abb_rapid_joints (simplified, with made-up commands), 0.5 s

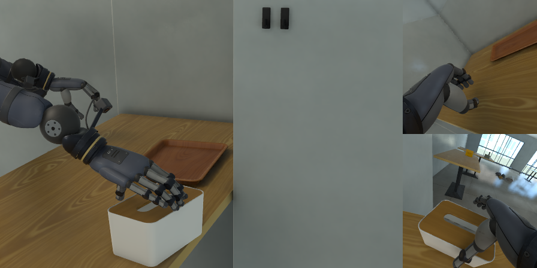R joints 44 109 -71 77 106 -16 31, 392 -787 848, 40 4 -91, 55 -81 20, 96, tips 15 -29 113, 21 120 115, 4 121 116, -13 121 113, -29 117 93. L joints 57 15 -76 130 2 -99 70, 447 -62 845, 41 -14 -90, -86 26 -44, 34, tips 15 -22 124, 21 -71 125, 4 -71 125, -13 -72 122, -28 -73 110. Torso joints 534. Camera 66 -1748 1291, 39 87 -30, 91 -41 -2
T_ROB_R: MoveAbsJ [43.5,109.3,-70.9,77.3,106.0,-16.4,31.4], v10, fine, tool0;
T_ROB_R: g_MoveTo 96.0;
T_ROB_R: Set_thumb [15.2,-29.1,113.3];
T_ROB_R: Set_index [20.8,120.4,114.9];
T_ROB_R: Set_middle [4.0,121.2,116.3];
T_ROB_R: Set_ring [-12.8,120.9,112.8];
T_ROB_R: Set_little [-28.7,116.7,92.6];
T_ROB_L: MoveAbsJ [56.8,14.5,-76.2,129.7,2.3,-99.3,69.7], v10, fine, tool0;
T_ROB_L: g_MoveTo 33.8;
T_ROB_L: Set_thumb [15.0,-22.2,124.0];
T_ROB_L: Set_index [21.1,-71.2,125.0];
T_ROB_L: Set_middle [4.4,-70.8,125.0];
T_ROB_L: Set_ring [-12.6,-72.0,121.9];
T_ROB_L: Set_little [-27.6,-73.4,109.5];
Set_torso [533.8];

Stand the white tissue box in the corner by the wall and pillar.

T_ROB_R: MoveAbsJ [43.9,107.3,-74.3,76.2,106.9,-13.3,30.5], v50, fine, tool0;
T_ROB_R: Set_thumb [15.4,-24.5,115.2];
T_ROB_R: Set_index [20.8,118.2,115.7];
T_ROB_R: Set_middle [4.0,118.9,118.2];
T_ROB_R: Set_ring [-12.8,119.7,113.7];
T_ROB_R: Set_little [-28.7,116.2,93.1];
T_ROB_L: MoveAbsJ [56.8,14.4,-76.2,129.5,2.2,-99.2,69.6], v10, fine, tool0;
T_ROB_L: Set_thumb [15.1,-22.0,123.9];
T_ROB_L: Set_index [21.0,-70.7,125.0];
T_ROB_L: Set_middle [4.4,-70.9,125.0];
T_ROB_L: Set_little [-27.6,-73.6,109.5];
